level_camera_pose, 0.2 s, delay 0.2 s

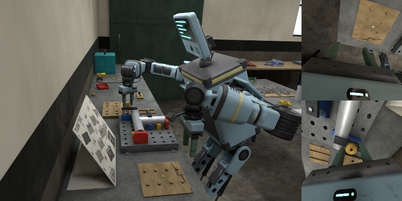R -124 499 1363, 0 100 0, -73 0 -69, 45. L 155 434 743, 0 100 0, -16 0 99, 69. Base. Camera 649, 1 33 95, 100 -4 0
R469625591500600500427500431045 L539608436500600500484500599069 B500500500

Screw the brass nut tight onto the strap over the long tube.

R469625591501600500504500400045
